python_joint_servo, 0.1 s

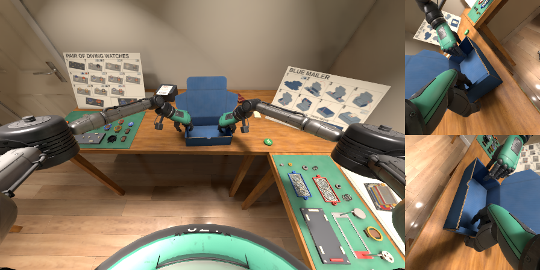R joints 66 33 -83 67 88 -47 -52, 573 -129 918, 18 -19 -97, 25 96 -14, 20, tips 15 22 124, 15 71 125, 6 43 74, -9 40 68, -21 39 59. L joints 70 30 -89 61 110 -46 -73, 574 93 931, 19 1 -98, -8 100 0, 22, tips 15 -21 124, 15 -72 125, 6 -44 76, -10 -40 66, -22 -39 60. Torso joints 393. Base. Head 0 48. Camera 83 1 1449, 66 0 -75, 0 -100 0
right.servo_j([1.150, 0.572, -1.446, 1.169, 1.529, -0.827, -0.915])
right.gripper.move(0.020)
right.move_thumb(0.015, 0.022, 0.124)
right.move_index(0.015, 0.071, 0.125)
right.move_middle(0.006, 0.043, 0.074)
right.move_ring(-0.009, 0.040, 0.068)
right.move_little(-0.021, 0.039, 0.059)
left.servo_j([1.220, 0.517, -1.545, 1.061, 1.926, -0.811, -1.276])
left.gripper.move(0.022)
left.move_thumb(0.015, -0.021, 0.124)
left.move_index(0.015, -0.072, 0.125)
left.move_middle(0.006, -0.044, 0.076)
left.move_ring(-0.010, -0.040, 0.066)
left.move_little(-0.022, -0.039, 0.060)
torso.move(0.393)
base.move(0.000, 0.000, 0.000)
head.move(0.001, 0.838)

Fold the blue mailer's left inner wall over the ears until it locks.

right.servo_j([1.185, 0.646, -1.434, 1.289, 1.513, -0.871, -0.849])
right.gripper.move(0.032)
right.move_thumb(0.015, 0.014, 0.124)
right.move_index(0.015, 0.079, 0.125)
left.servo_j([1.266, 0.584, -1.553, 1.180, 1.891, -0.832, -1.188])
left.gripper.move(0.034)
left.move_thumb(0.015, -0.014, 0.124)
left.move_index(0.015, -0.080, 0.125)
left.move_middle(0.006, -0.046, 0.080)
left.move_little(-0.021, -0.039, 0.059)
